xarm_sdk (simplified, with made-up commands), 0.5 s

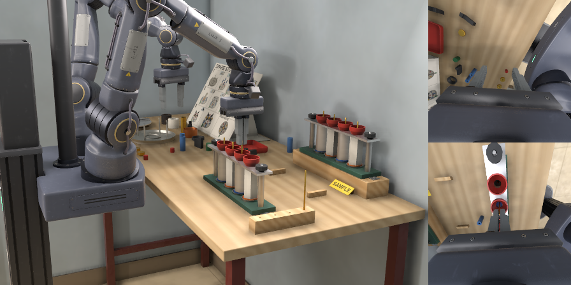R 398 -287 168, 0 -2 -100, -100 0 0, 2. L 332 87 207, 0 0 -100, -96 -27 0, 57. Base. Camera -265 -1573 549, 40 88 -26, 91 -41 0
right.set_servo_cartesian([398.0, -287.5, 167.6, 179.8, -1.4, -89.9])
right.set_gripper_position(19)
left.set_servo_cartesian([331.5, 87.5, 206.6, -179.8, -0.2, -74.5])
left.set_gripper_position(440)
base.move(0.0, 0.0, 0.0)

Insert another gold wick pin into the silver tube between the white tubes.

right.set_servo_cartesian([398.0, -287.5, 161.2, 179.9, -1.4, -89.9])
right.set_gripper_position(4)
left.set_servo_cartesian([331.3, 87.6, 206.7, -179.9, -0.2, -74.5])
